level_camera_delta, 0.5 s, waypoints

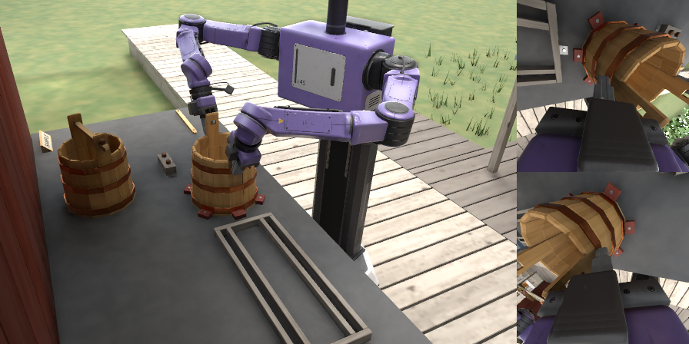R -137 638 1235, 20 90 -39, -40 43 81, 0. L -47 640 1052, -20 89 41, -40 -46 79, 0. Base. Camera 1595, 1 52 85, 100 -1 0

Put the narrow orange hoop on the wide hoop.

R501499499499500498500 L493498513502501500500 B500500502
